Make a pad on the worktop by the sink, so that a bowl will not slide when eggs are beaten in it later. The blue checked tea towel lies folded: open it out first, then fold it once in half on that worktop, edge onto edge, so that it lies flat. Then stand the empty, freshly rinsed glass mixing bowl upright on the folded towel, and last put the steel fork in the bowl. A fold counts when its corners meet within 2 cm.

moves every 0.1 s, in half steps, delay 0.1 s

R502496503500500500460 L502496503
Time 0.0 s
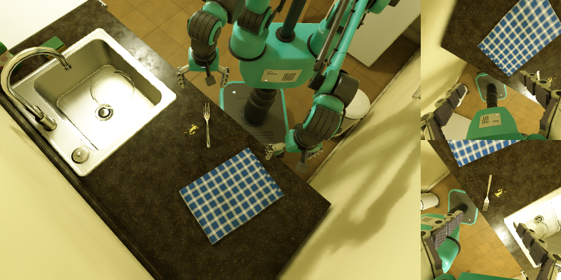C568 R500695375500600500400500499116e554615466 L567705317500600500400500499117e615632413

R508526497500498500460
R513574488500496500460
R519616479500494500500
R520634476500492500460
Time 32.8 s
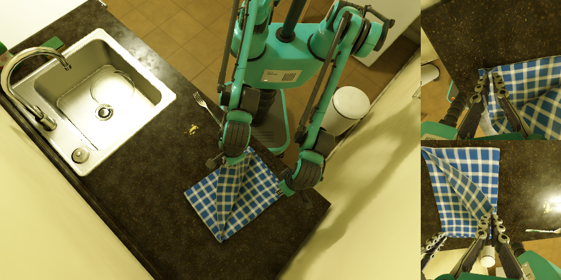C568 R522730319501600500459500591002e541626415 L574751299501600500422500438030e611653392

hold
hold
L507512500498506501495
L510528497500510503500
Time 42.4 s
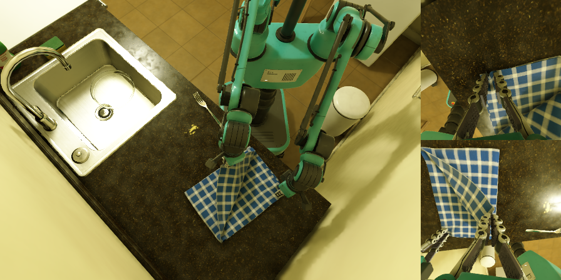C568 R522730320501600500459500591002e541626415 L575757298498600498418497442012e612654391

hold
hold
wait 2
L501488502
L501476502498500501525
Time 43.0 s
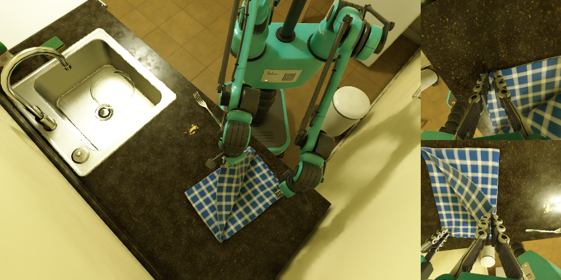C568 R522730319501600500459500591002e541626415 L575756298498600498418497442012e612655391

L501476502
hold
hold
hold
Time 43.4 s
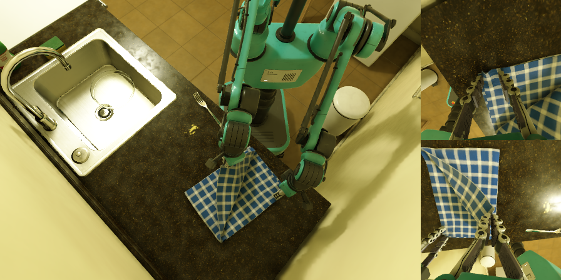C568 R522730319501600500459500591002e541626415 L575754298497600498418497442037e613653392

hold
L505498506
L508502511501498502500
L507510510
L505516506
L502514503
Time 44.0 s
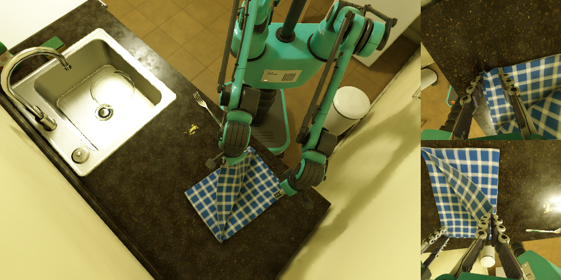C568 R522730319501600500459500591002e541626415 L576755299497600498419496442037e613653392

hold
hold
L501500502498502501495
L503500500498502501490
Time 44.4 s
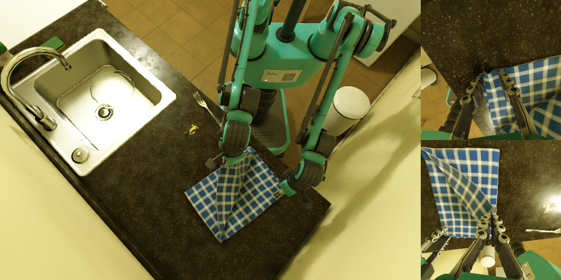C568 R522730319501600500459500591002e541626415 L576757299497600498419496442036e613653392

hold
L501500502500500500497
hold
L501500502500500500497
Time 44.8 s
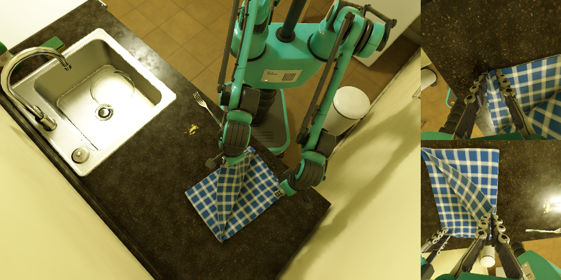C568 R522730319501600500459500591002e541626415 L576757299497600498419496442025e613653392

hold
L501500502500500500496
hold
L501500502500500500495
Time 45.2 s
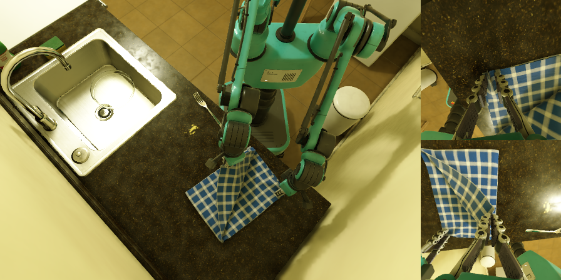C568 R522730319501600500459500591002e541626415 L576757299497600498419496442018e613653392

hold
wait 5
L504498502
L505496504
hold
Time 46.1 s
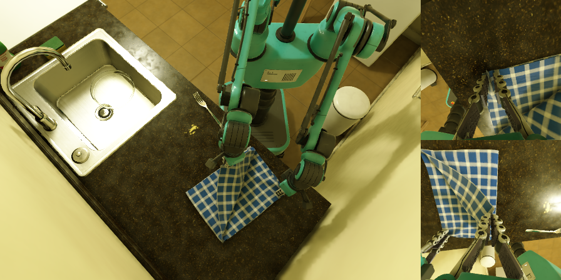C568 R522730319501600500459500591002e541626415 L576757299497600498419496442013e613653392

hold
hold
L502496503500500500494
L501496502500500500494
L501496502500500500494
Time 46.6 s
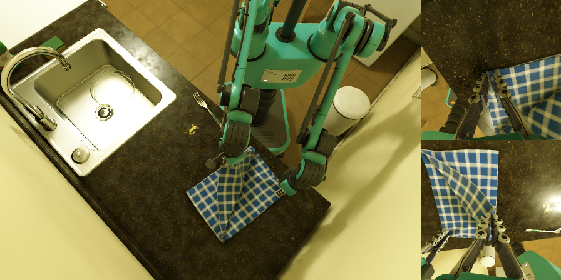C568 R522730319501600500459500591002e541626415 L576757299497600498419496442010e613653392

L501496502500500500495
hold
hold
hold
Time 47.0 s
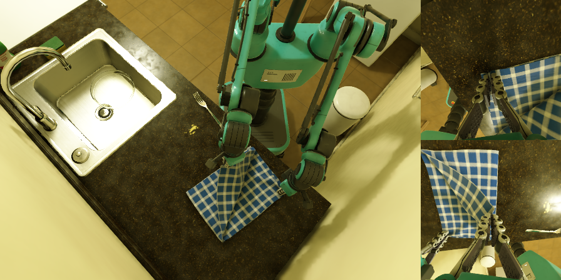C568 R522730319501600500459500591002e541626415 L576757299497600498419496442003e613653392

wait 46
L502494503
hold
hold
hold
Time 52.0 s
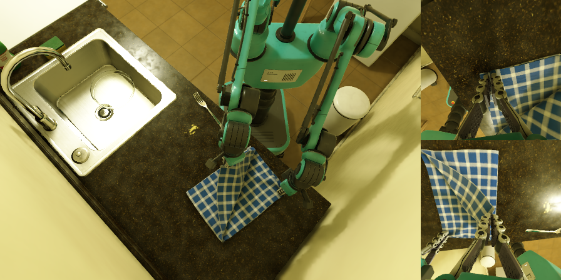C568 R522730319501600500459500591002e541626415 L576756300497600498419496442003e613653392

L503496500
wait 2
R501488502e500496493 L501488502e499498496
R501474502e500482493 L501476502e499484496
R501458502e500466493 L502458503e499466496
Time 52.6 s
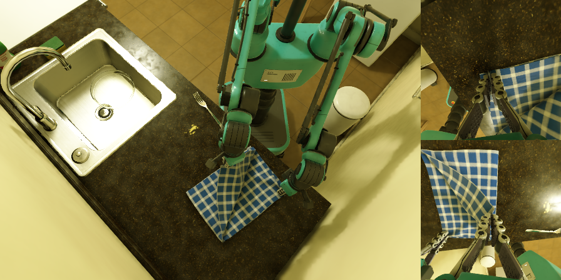C568 R522729319501600500459500591002e541625415 L576755299497600498419496442003e613651392

R502442503e499454496 L502442503e499454498
R502430503e502448499 L502430503e500448500
R502434503e500448497 L501434502e499450498
R502438503e499450496 L501438502e500450497
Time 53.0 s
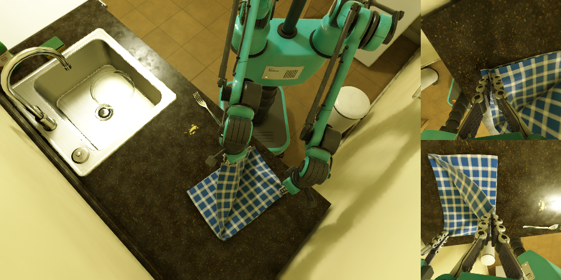C568 R522720319501600500459500591002e541616416 L576746299497600498419496442003e613642392

R501442502e500450493 L501442502e499452496
R503444500e500450493 L501444502e499452496
R501442502e500450493 L502442503e499452496
R502442503e500450493 L502444503e499452496
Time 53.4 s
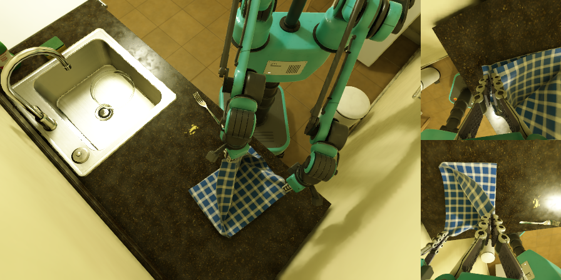C568 R522710319501600500459500591002e541606416 L576736299497600498419496442003e613632392

R502442503e500450493 L502444503e499452496
R502450503e500452490 L502450503e498456494
R504464502e499462488 L503464500e497466492
Re499480488 L503480500
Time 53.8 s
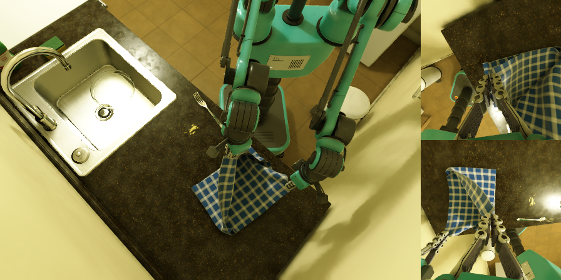C568 R522702319501600500459500591002e541597415 L576728300497600498419496442003e613624392

hold
R501496502
hold
hold
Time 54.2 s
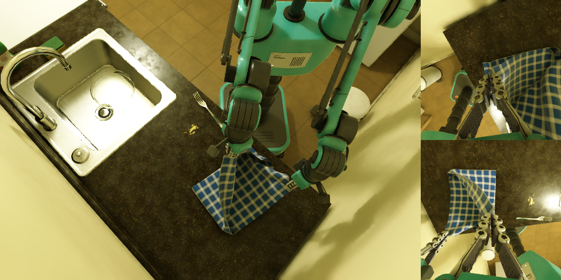C568 R522701319501600500459500591002e541596415 L576727299497600498419496442003e613623392

hold
hold
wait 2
R454476499494506505500 L480460500495486506500
R406458497486514508500 L458424496489472513500
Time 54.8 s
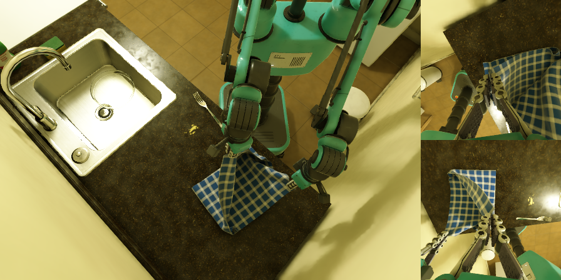C568 R521700319500600499459501591002e541596416 L576725299496600498420495441003e613622392

R368442495480518510500 L439394498486462518500
R357440498478520511500 L434388498484458519500
R358440495477520512500 L435388495484458519500
R360440491477520512500 L437390491485458521500
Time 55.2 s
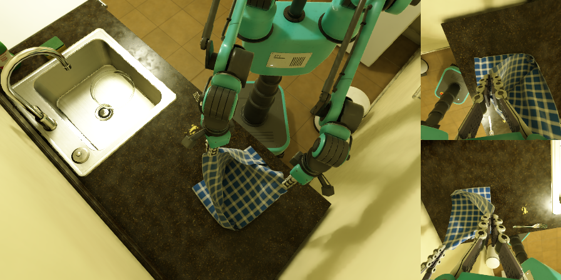C568 R500692318495599490468508594002e536594420 L566710298489599489434484426003e613613400

R360440491477520512500 L439392490485458521500
R360438491479520513500 L438390493485458521500
R361438492479520513500 L440390492484458519500
R366434489478520514500 L442388488483460520500
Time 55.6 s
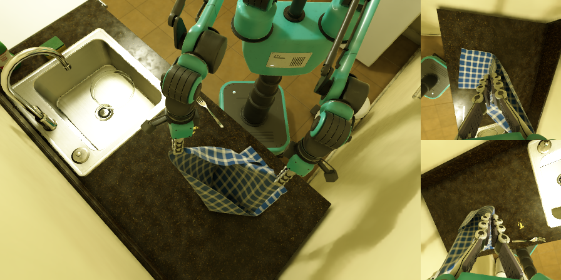C568 R475682316487597478478519596002e530594422 L555691296482596477457471414003e612608406

R379426479475520513500 L448388479481462521500
R395416468472520513500 L455386469478466521500
R419404453465520510500 L466382453471478521500
R438392439460520509500 L474376440464488521500
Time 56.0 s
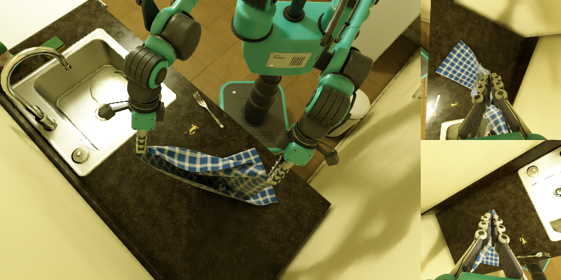C568 R455670312478592467488531594002e526596423 L545672292478590462481458411003e611605410

R457380427455520510500 L481372427458496521500
R471372420455520510500 L488368419458500521500
R478368415454518509500 L492370411455500520500
R481368413453518510500 L494370410455500520500
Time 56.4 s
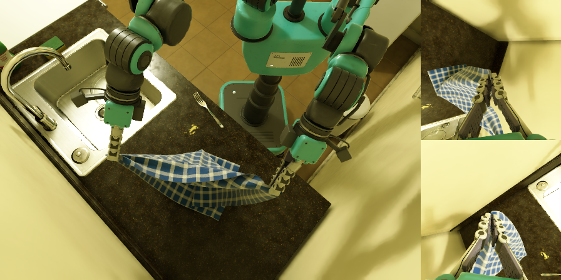C568 R446647298468579448498555584002e525596421 L541648278469574440491435424003e612604410

R483370419453518510500 L494374418455500520500
R485372429454516511500 L494374428457500519500
R489376444458510513500 L498380442459498518500
R493382456462504515500 L501384454460498517500
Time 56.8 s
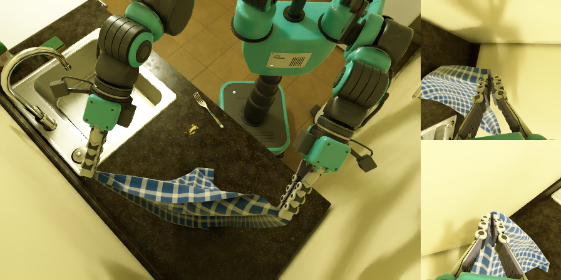C568 R442629286459564435502572569002e525598419 L539629265462556427498420440003e612607407

R496390468466500518500 L502394466465500516500
R500398476470500517500 L502402476468500514500
R501412484476500515500 L504416485474500512500
R503422490481500511500 L503426490479500508500
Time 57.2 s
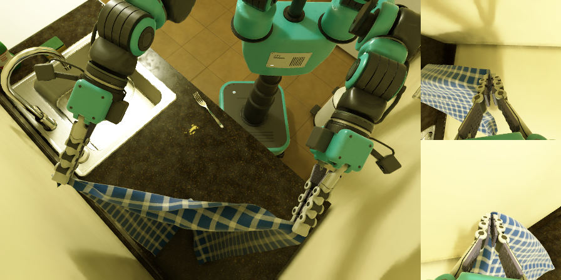C568 R441609280453545424494584554002e526598419 L539610259458536417506410458003e612607407

R504432495484498509500 L504434495483500507500
R505436496486498508500 L503438498485500506500
R504454499 L504456499
R504474502
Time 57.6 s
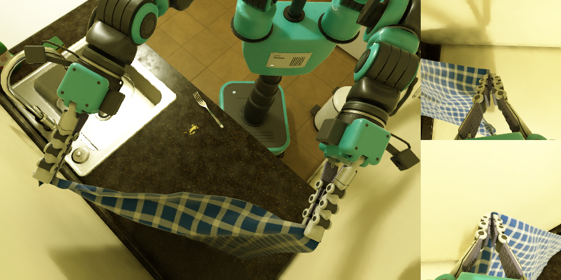C568 R441600279452538421490587548002e526597419 L539601258457528414510407465003e612608406

R504490502497500502500
L502496503
R502496503
hold
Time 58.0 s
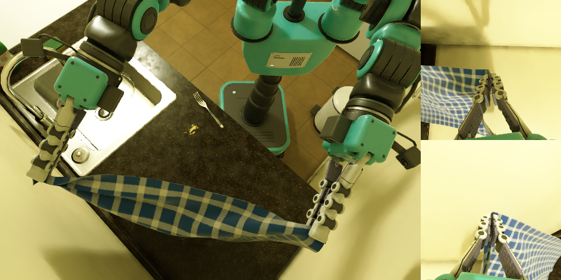C568 R441599278452536420489588546002e526597419 L539599258457527414510407466003e612608406

hold
hold
hold
hold
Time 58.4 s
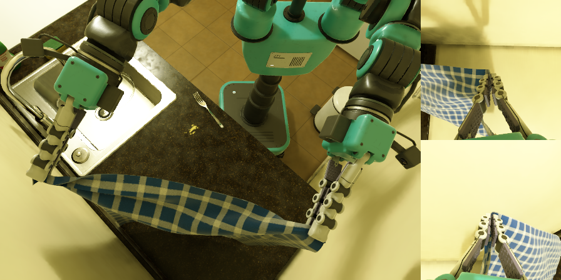C568 R441599278452536420489588546002e526597419 L539599258457527414510406466003e612608406

hold
hold
hold
hold
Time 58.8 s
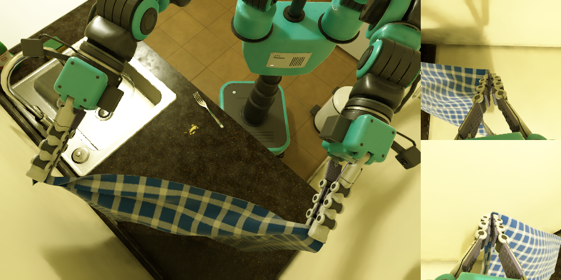C568 R441599278452536420489588546002e526597419 L539599258457527414510406466003e612608406

hold
hold
hold
hold
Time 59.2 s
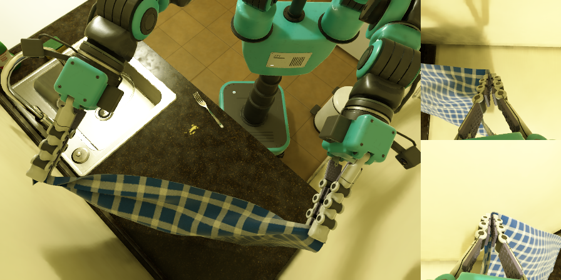C568 R441599278452536420489588546002e526597419 L539599258457527414510406466003e612608406

hold
hold
hold
hold
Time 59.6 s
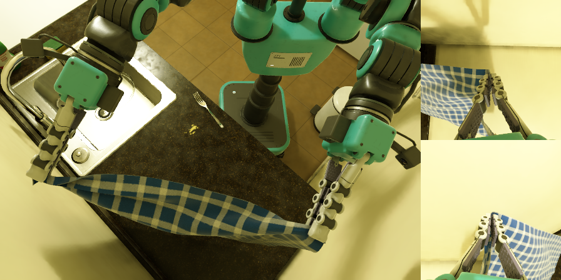C568 R441599278452536420489588546002e526597419 L539599258457527414510406466003e612608406

hold
hold
hold
hold
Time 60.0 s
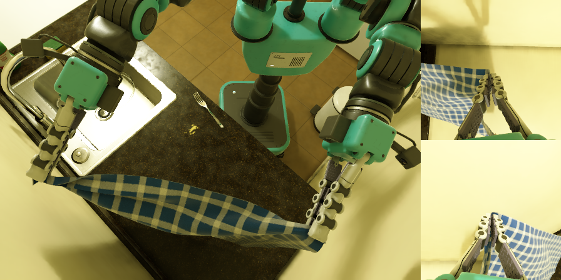C568 R441599278452536420489588546002e526597419 L539599258457527414510406466003e612608406

hold
hold
hold
hold
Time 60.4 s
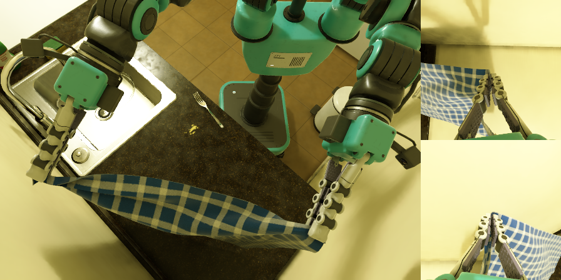C568 R441599278452536420489588546002e526597419 L539599258457527414510406466003e612608406

hold
hold
hold
hold
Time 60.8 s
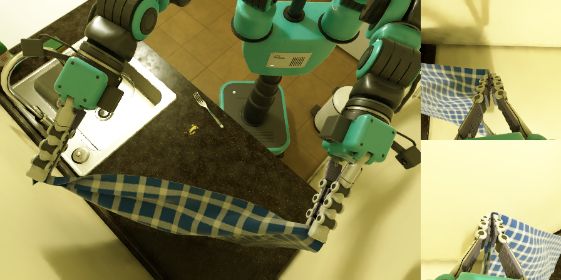C568 R441599278452536420489588546002e526597419 L539599258457527414510406466003e612608406

hold
hold
hold
hold
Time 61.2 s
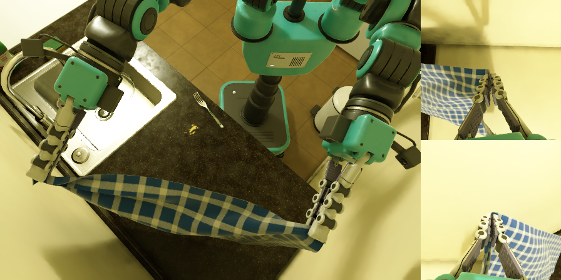C568 R441599278452536420489588546002e526597419 L539599258457527414510406466003e612608406

R509506533509502496500 L511500532506500498500
R513516562519502491500 L516504560514500495500
R516522587525502487500 L523508582520500493500
R517522594529502486500 L524510591523500491500
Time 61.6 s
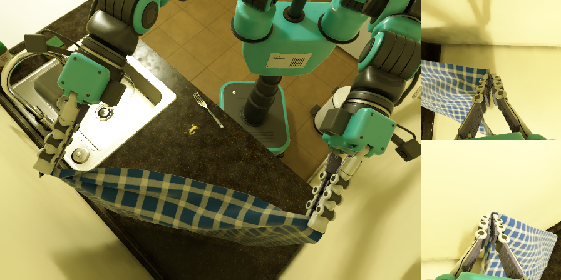C568 R442602288453546425494583555002e528594424 L541601267458535416507409459003e615602413

R519530590534502482500 L523518590531500488500
R517538584537502480500 L521530584538502485500
R517546581541502478500 L519542580543502481500
R517550584544502475500 L518548583545502480500
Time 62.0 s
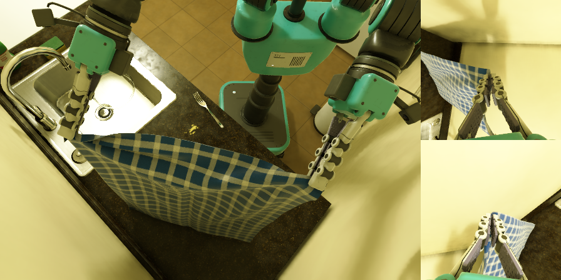C568 R445608301458564435502572569002e529592428 L544606279461552424500418443003e618597420

R519562587546502474500 L519562590546502479500
R520574592547502473500 L519574595548500477500
R519588595546502471500 L519588595550500476500
R519598595546502471500 L521598594548500477500
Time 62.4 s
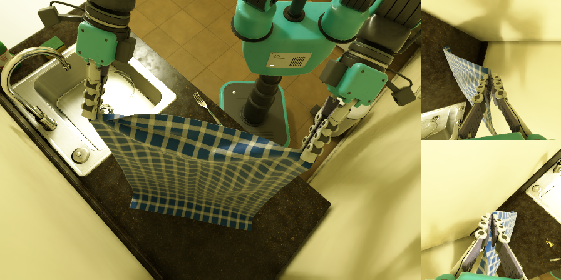C568 R448623318470586458514547587002e528592429 L547620297470578445490440421003e618595422

R522606598538500475500 L522606598544502478500
R524610604532500479500 L523614607539502482500
R524612611527500483500 L525616613533502484500
R526612614525500484500 L526616617531500485500
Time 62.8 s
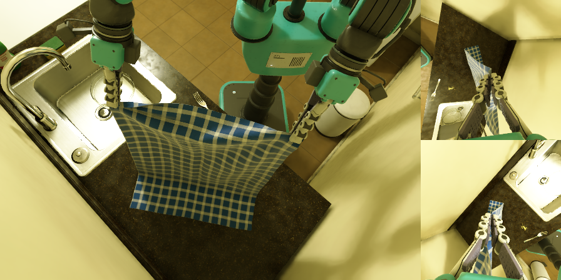C568 R451640333480594473518531593002e531590434 L550638312478589461484457411003e620592429

R524612614525500484500 L525618616530500483500
R524614611523500484500 L524620614530500483500
R523616610523500484500 L524620611530500483500
R524616611523500484500 L524618614531500485500
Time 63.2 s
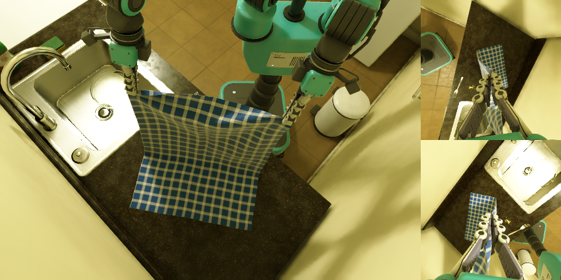C568 R455661352489598485520517596002e534588441 L554659331486596476481473405003e623589436

R525614613523500484500 L525616616529500486500
R525612613519502486500 L525616616528500484500
R524612614515500487500 L524618614524500485500
R524612614511500487500 L524616614518500484500
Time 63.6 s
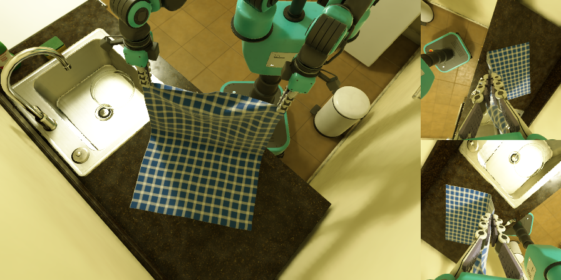C568 R459681371498600496521505598002e534587444 L558680351494599491480490403003e623588439

R524612614509500489500 L522616615515500487500
R524610614509500489500 L523616617513500488500
R524610614509500489500 L522616615513500488500
R522610612506500488500 L524616614513500488500
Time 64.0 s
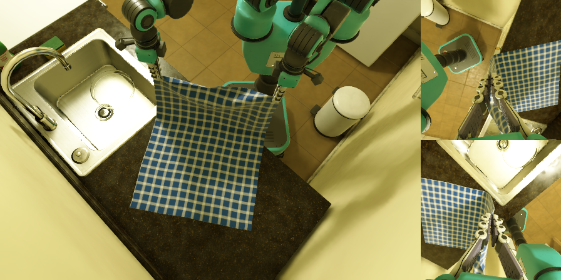C568 R462701390505600500521499598002e532587445 L562701370502600498479499402003e622588440

R522612612506500488500 L522616612513500488500
R522612612506500488500 L524616614513500488500
R524612614507500490500 L522614615513500488500
R524612614509500489500 L522614615512500486500
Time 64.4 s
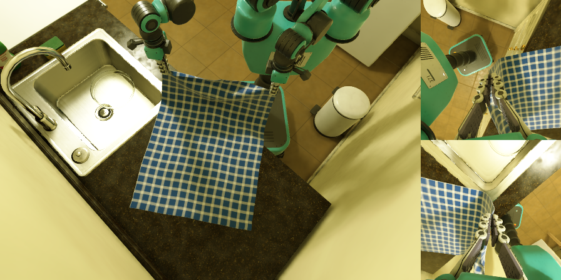C568 R466721409512599503521495598002e522590443 L566721390509599505480507402003e614591437

R524612614509500489500 L522614615512500486500
R523604607506500488500 L522610608513500488500
R515572575 L516576577511500492500
R509536540504500495500 L509538540
